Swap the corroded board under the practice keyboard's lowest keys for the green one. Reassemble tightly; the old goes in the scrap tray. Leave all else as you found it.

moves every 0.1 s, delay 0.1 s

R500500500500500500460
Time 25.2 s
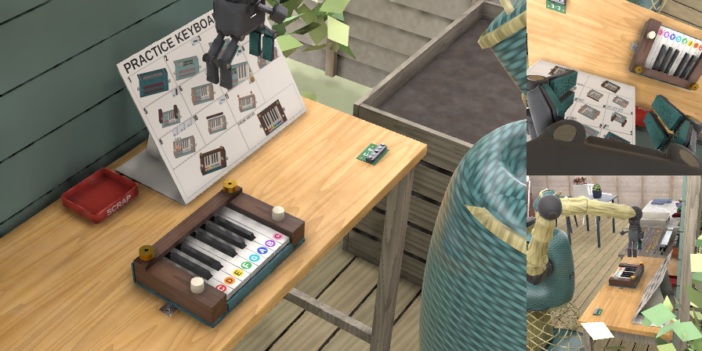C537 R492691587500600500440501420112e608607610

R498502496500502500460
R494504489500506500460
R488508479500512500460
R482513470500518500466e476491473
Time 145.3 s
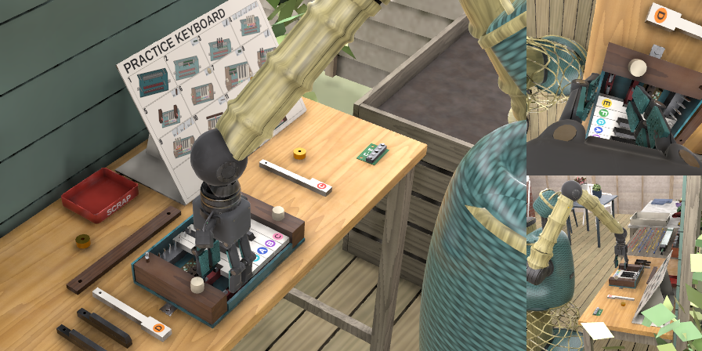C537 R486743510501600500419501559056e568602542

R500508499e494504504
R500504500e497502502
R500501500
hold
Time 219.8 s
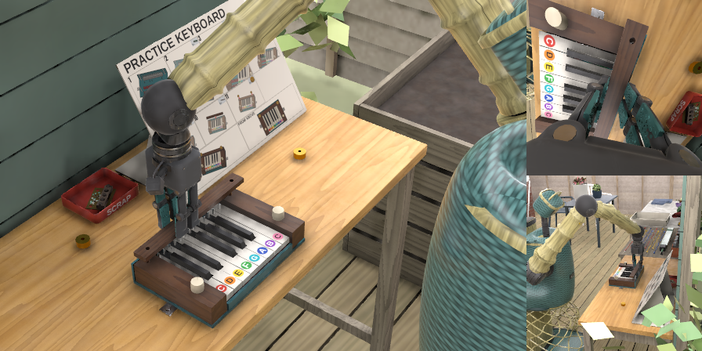C537 R465735535501600501420500560027e558616580

R498501504
R498502504499500500500e500500500
R499503501e500498494
R500504499e499496489
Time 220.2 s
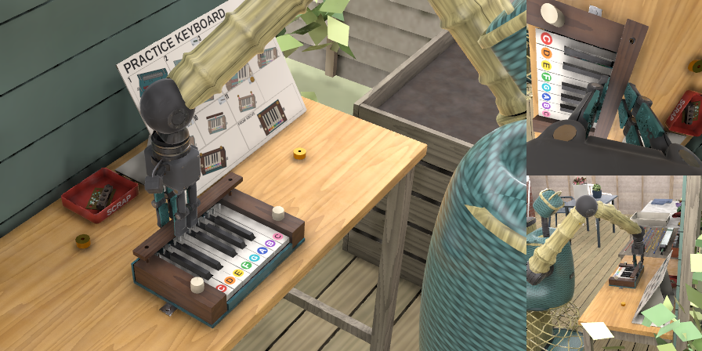C537 R464735536501600501420500560027e558616581

R500506500e499496488
R500507500e498499493
R500508500e497502498
R499506501e497502500
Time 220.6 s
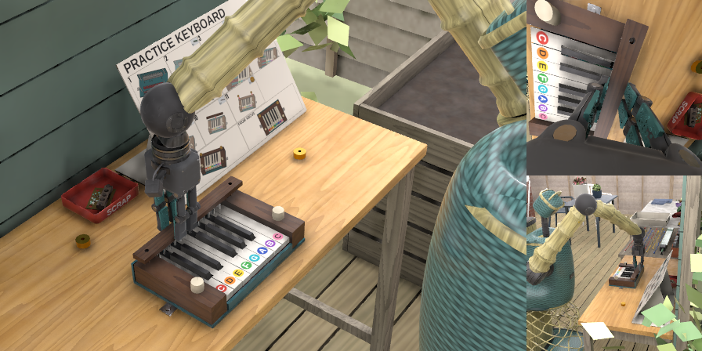C537 R464738536501600500420500560027e557616577

R499504501e498501500
R499502500e499501499
R500502499e499500498
R501501499e500499498
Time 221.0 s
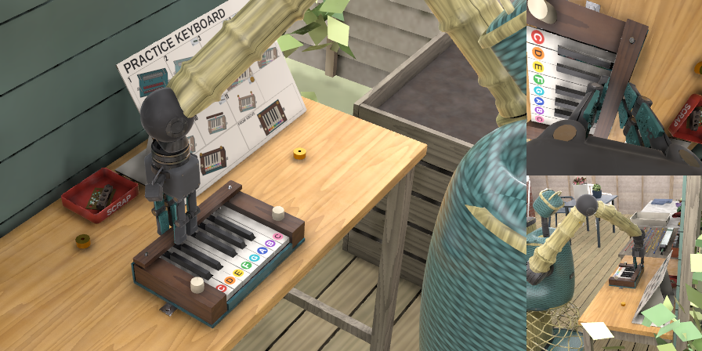C537 R464740536501600500420500560027e556616577

R502501499e501499499
R502501500e501500501
R501501502e500500501
R500501502500501500500e499501501
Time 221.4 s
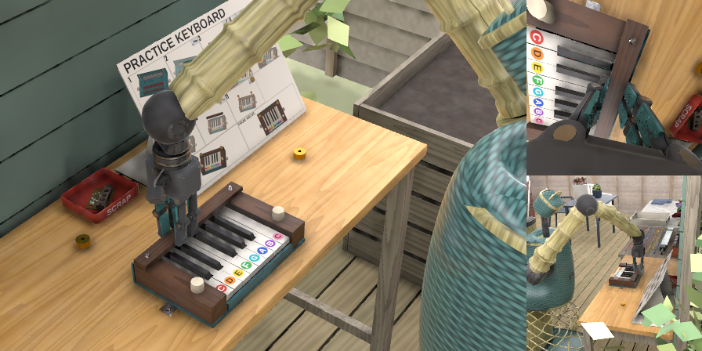C537 R464740536500600500420500560027e557616576

R499502502
R500503501
R500503500
hold
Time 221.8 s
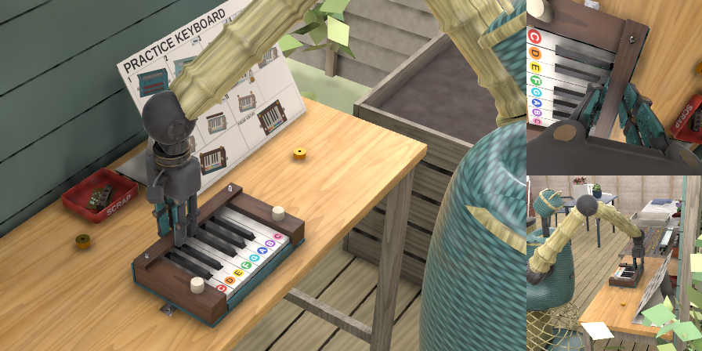C537 R464741536500600500420500560027e556616577

hold
R500503500500500499510
hold
hold
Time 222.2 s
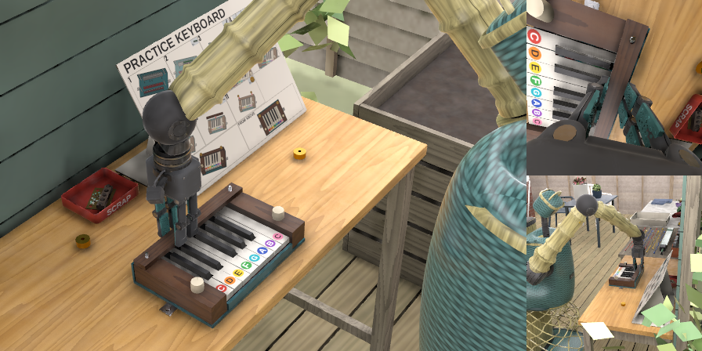C537 R464741536500600500420500560027e556616577

hold
hold
hold
hold
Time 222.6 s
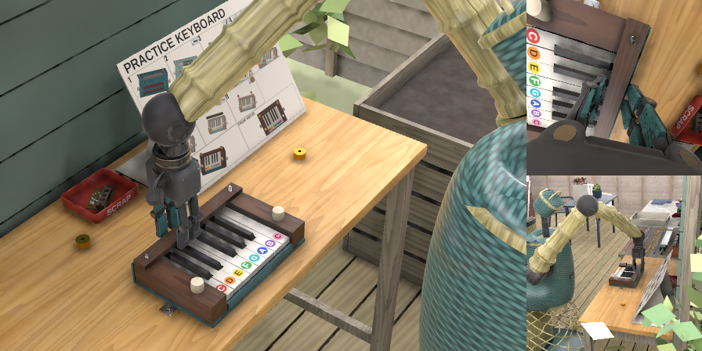C537 R464742536500600500420500560037e556617577

R500492500
R501484501500498500505
R505479505500487500500e512497515
R509480511500473500500e514502530
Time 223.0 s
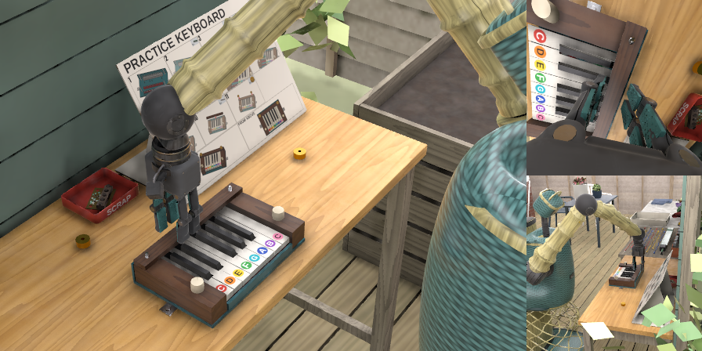C537 R465737536500600500418500557042e558615577

R514485519500461500500e516508544
R518490524500454500500e518513552
R521494526500450500500e519518554
R522496527500449499500e519521553
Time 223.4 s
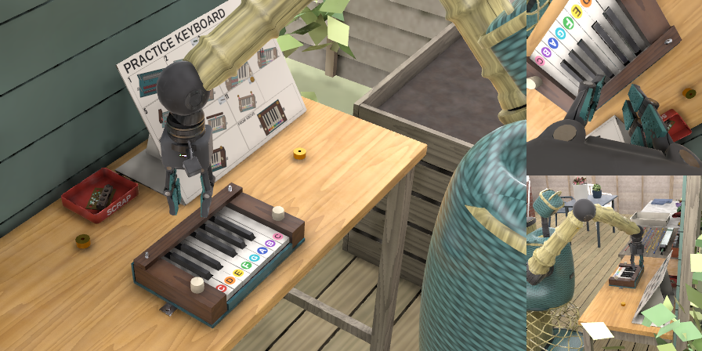C537 R472731546500600501400500490042e567620600

R521497528500449499500e519523551
R520498528500450500500e520524548
R521499527500449500500e521526545
R522499527500449499500e522527543
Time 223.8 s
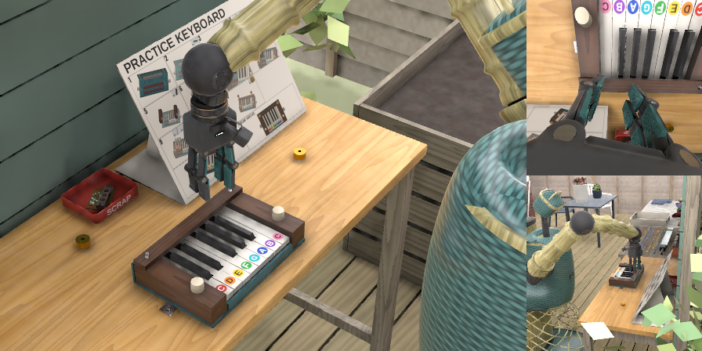C537 R481730558500600500434500424042e576630621

R521500528501449499500e523528541
R521501528501449500500e523527537
R521501528500449500500e525527534
R521501527500449499500e525527532
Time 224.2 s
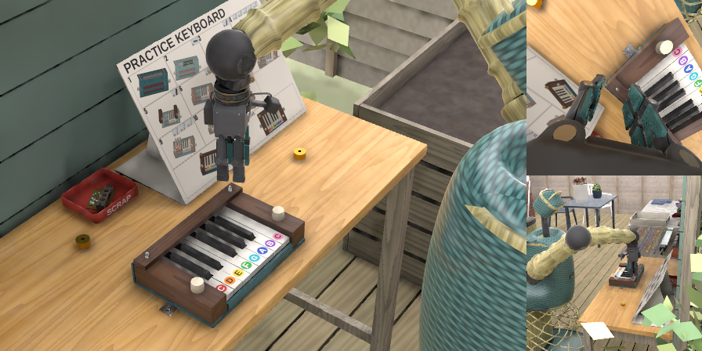C537 R490730571500600500505500400042e586642638

R522502527501449499500e525528530
R521502527501450500500e526527527
R521503527500450500500e527527524
R520503526500451499500e526525522
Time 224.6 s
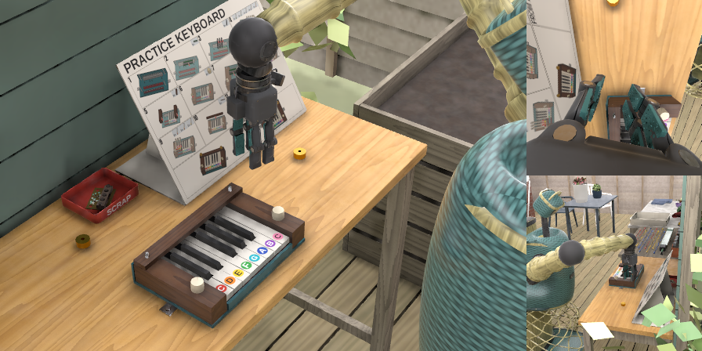C537 R500731583500600500572500430042e598654650

R520504526501451499500e526525520
R520505526501451500500e526524518
R520505526500451500500e527524516
R519505525500452499500e527523515
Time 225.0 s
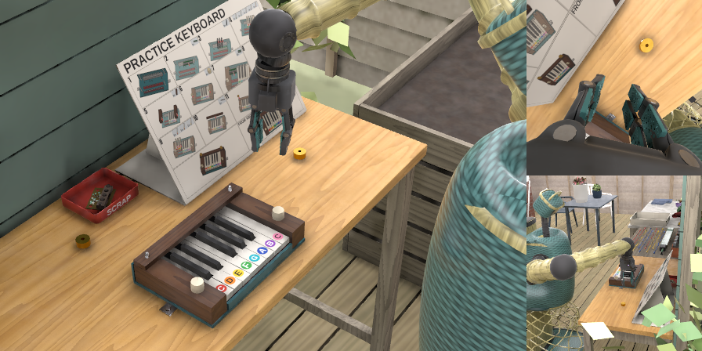C537 R508733594500600500600500497042e610665659

R518507524500453499500e526522513
R519508524501453500500e527522512
R519509524501453500500e527521511
R518512524500452500500e526522509
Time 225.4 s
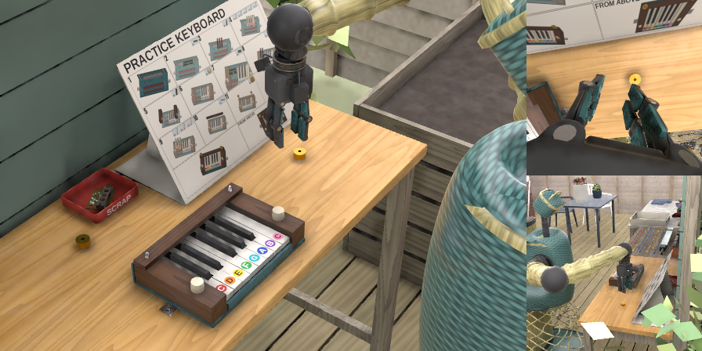C537 R517737605500600500578500562042e622675664

R515514520500456500500e522520507
R510515514501464500500e514517505
R506511507501475500500
R502506502500488499500
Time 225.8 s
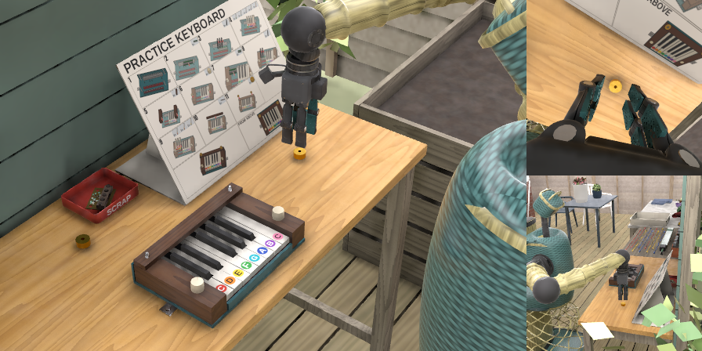C537 R521743612500600500535500594042e629682667

hold
hold
R500500500
hold
R500501499
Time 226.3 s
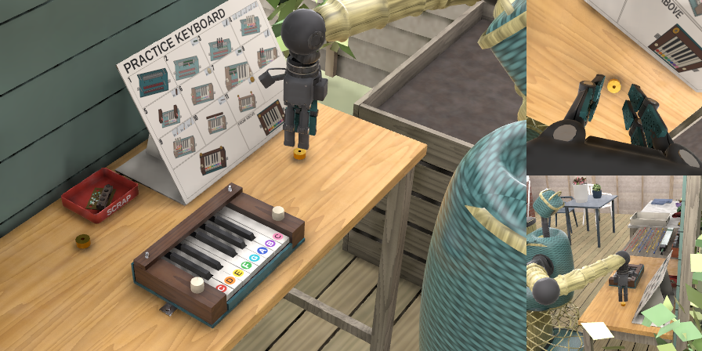C537 R522743612501600500533500595042e629682667

R499502499
R499506499
R500512500
R500516500
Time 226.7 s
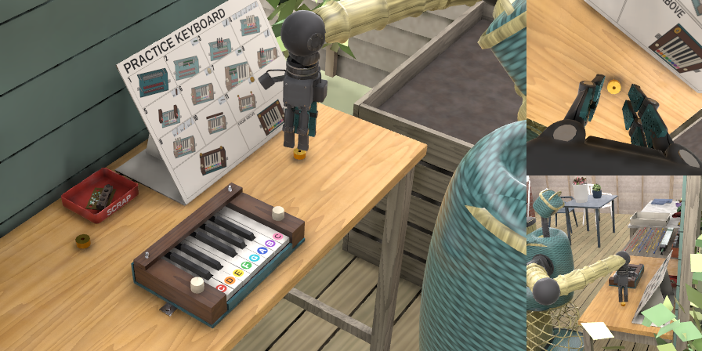C537 R521744612501600500533500595042e629683667

R500517500
R500515499
R500509499
hold
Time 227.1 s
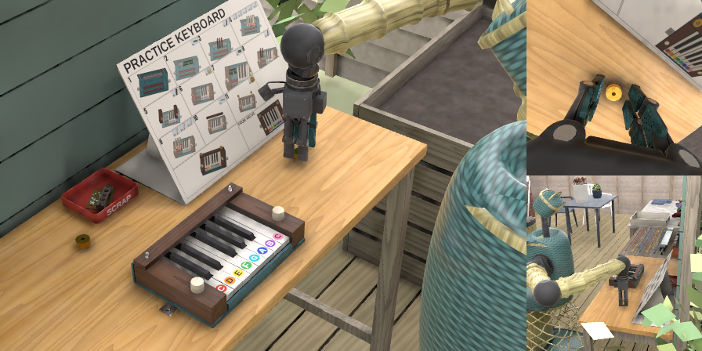C537 R522752612501600500533500595042e628685667

hold
R500500500
Re500504501
hold
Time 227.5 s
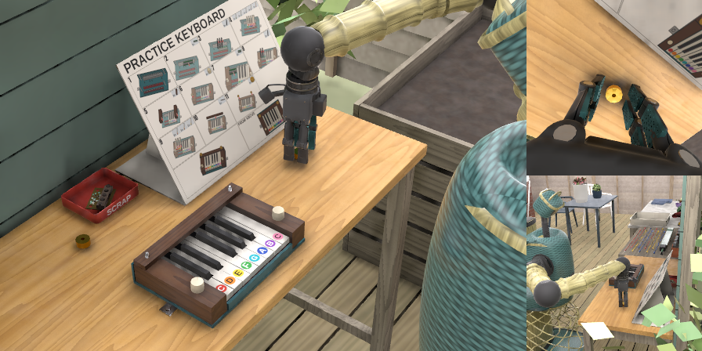C537 R522752612501600500533500595042e628685667

hold
R500500499500500500460
R500500499500500500460
R500500500500500500462
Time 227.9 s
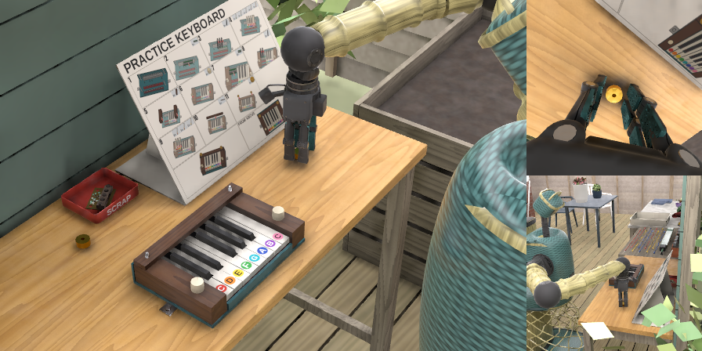C537 R522752612501600500533500595024e628686668

hold
hold
hold
R498492498501498500500
R496484494501496500500
